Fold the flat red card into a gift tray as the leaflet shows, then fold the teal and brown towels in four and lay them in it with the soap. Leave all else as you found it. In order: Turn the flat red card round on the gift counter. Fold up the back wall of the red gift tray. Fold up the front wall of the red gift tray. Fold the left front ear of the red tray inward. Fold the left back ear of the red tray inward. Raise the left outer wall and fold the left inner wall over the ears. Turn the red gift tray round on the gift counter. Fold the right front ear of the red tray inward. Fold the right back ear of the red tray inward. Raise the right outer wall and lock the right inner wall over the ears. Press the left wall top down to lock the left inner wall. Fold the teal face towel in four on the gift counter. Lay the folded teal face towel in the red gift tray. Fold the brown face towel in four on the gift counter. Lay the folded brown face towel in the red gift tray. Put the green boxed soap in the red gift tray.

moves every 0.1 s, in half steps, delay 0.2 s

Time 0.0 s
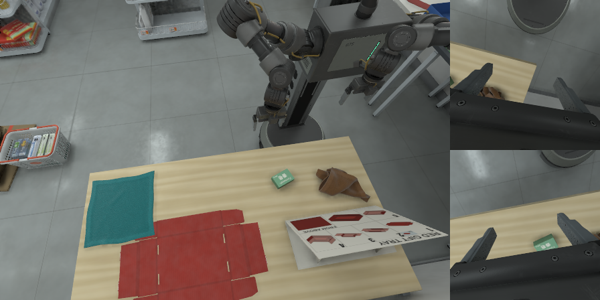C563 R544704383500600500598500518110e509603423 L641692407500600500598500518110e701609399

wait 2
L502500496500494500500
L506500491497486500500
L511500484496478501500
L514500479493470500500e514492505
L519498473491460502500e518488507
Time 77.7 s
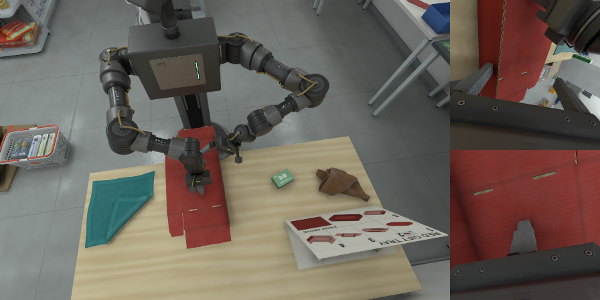C563 R468747320505595468401500485000e409657344 L480724357430571490430430490110e581657391

L508502501
hold
hold
hold
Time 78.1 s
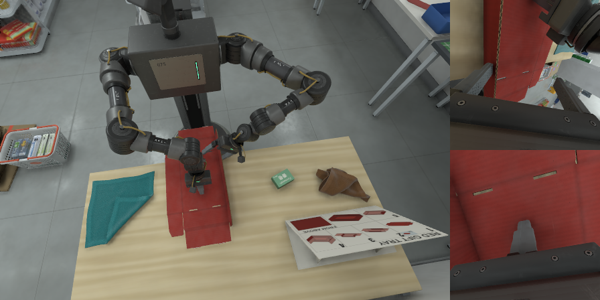C563 R468747320505595468401500485000e409657344 L482723357430571489430429490110e583656393

L507502500
L513504500
L514504502
L514502502
L515502503
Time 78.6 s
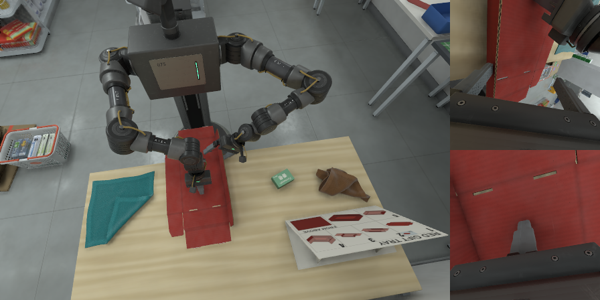C563 R468747320505595468401500485000e409657344 L484723358430571490430429490110e584656395

L514502502
L508502501
L503502498
L500502497
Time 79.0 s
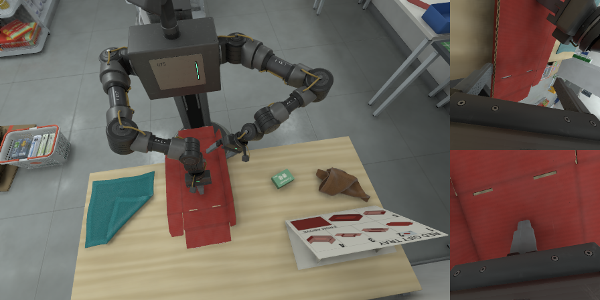C563 R468747320505595468401500485000e409657344 L487724358430571490430429490110e586656397

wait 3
L499502496
hold
L499502496
hold
hold
L505514496
L511526494
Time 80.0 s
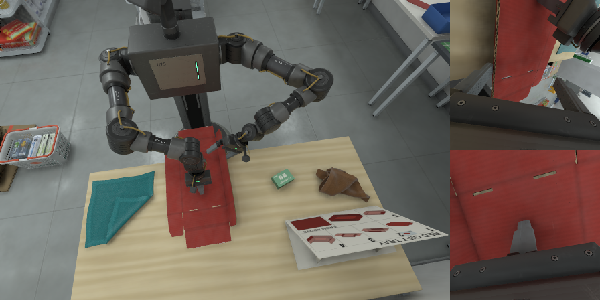C563 R468747320505595468401500485000e409657344 L487724358430571490430429490110e587657397

L515526496
L514520499
L516516501
L514516502
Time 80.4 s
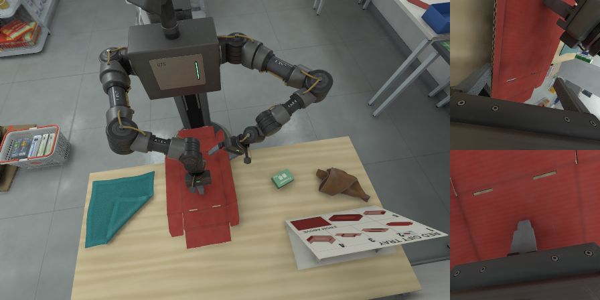C563 R468747320505595468401500485000e409657344 L489728358430571490430429490109e587659398

L510512500
L503506498
hold
hold
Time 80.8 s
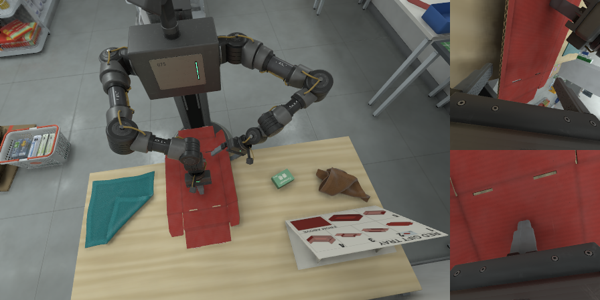C563 R468747320505595468401500485000e409657344 L492730358430571490430429490109e588661400

L495496506
L489492516
L487490520
L486488518
L483488508
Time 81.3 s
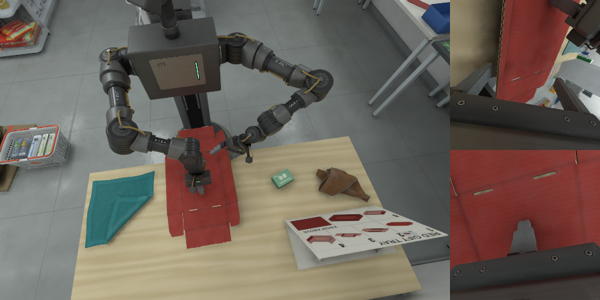C563 R468747320505595468401500485000e409657344 L490729360430571490430429490109e589660400

L482486499e491488484
L477486493e486486478
L471486492
L470490493
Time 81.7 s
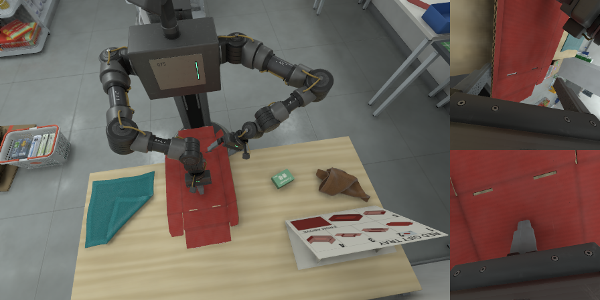C563 R468747320505595468401500485000e409657344 L487727363430571490430429490110e588659399

L468494491
L468498491
L467502493
L466506491
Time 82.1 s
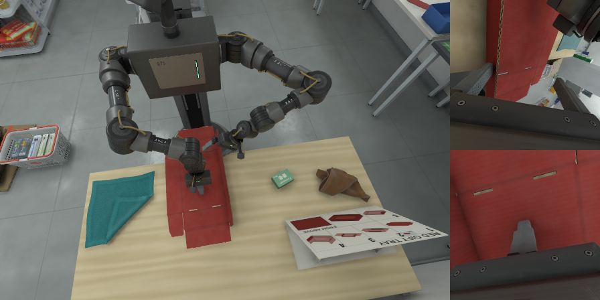C563 R468747320505595468401500485000e410657345 L481724362430571490430430490110e584657394

L467510493
L467512493
L470514493
L470512493
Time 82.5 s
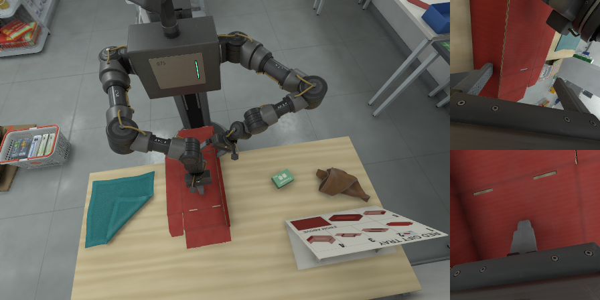C563 R468747320505595468401500485000e410657345 L475725361431571490429430490110e579658389

L470510493
L472510493e482508483
L481512495e486508488
L484512495
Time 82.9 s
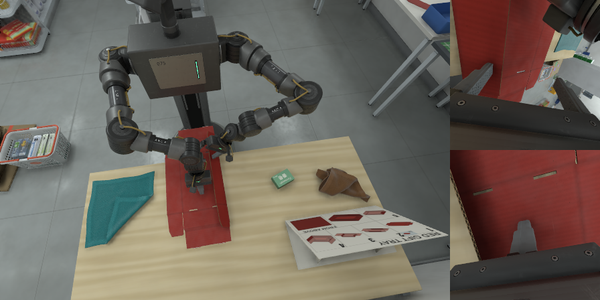C563 R468747320505595468401500485000e410657345 L469727360431572490429430490110e575660385

L486514495
hold
L489510496
hold
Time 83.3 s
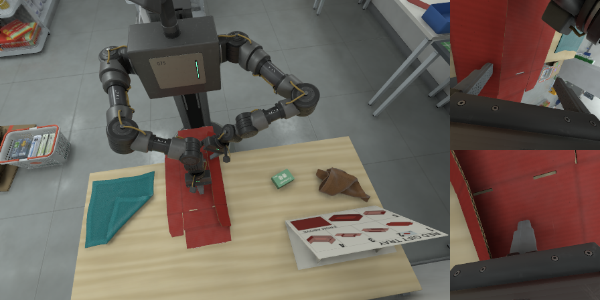C563 R468747320505595468401500485000e410657345 L467728360432572490429431489109e572660382

hold
hold
hold
hold
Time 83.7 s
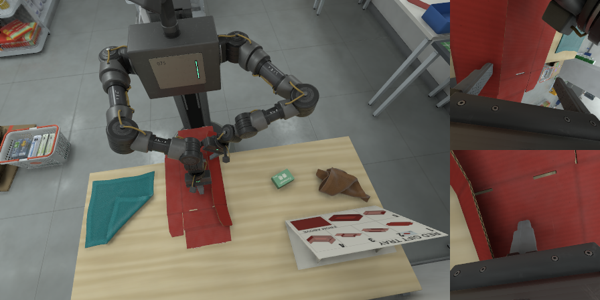C563 R468747320505595468401500485000e410657345 L467729360432572490428431489110e572660382

hold
hold
L498500497
L503494498
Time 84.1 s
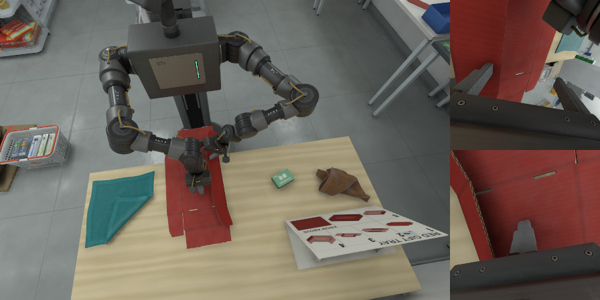C563 R468747320505595468401500485000e410657345 L467729360432572490428431489110e572660382

L514492499
L524490502
L532488503
L535488503
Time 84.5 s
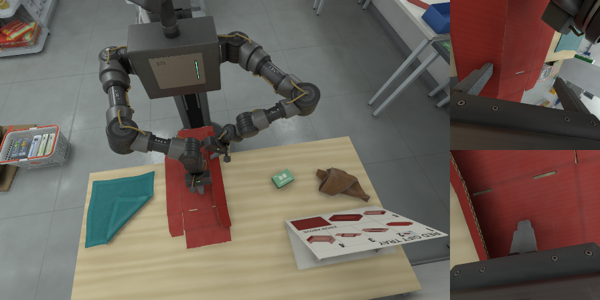C563 R468747320505595468401500485000e409657345 L468727360431572490429430489109e574660384

L535490503
L535494503
L534498502
L531502501
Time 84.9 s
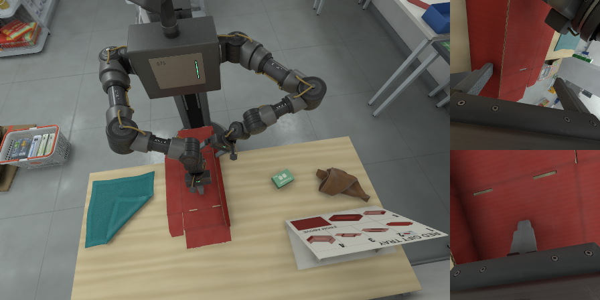C563 R468747320505595468401500485000e409657345 L475724361430571490430430490110e580658389

L530506503
L527508502e517498519
L521510501e511494514
L517510499e508498511
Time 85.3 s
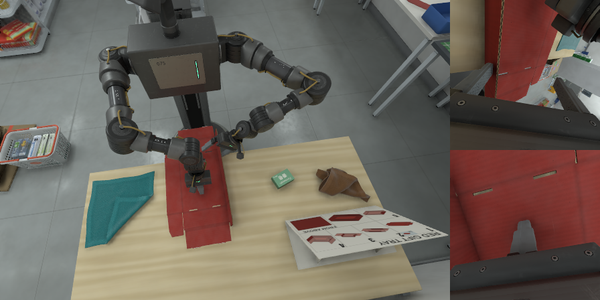C563 R468747320505595468401500485000e409657345 L482724362430571490430429490109e585658395

L510506500e506502508
L504504499
hold
hold
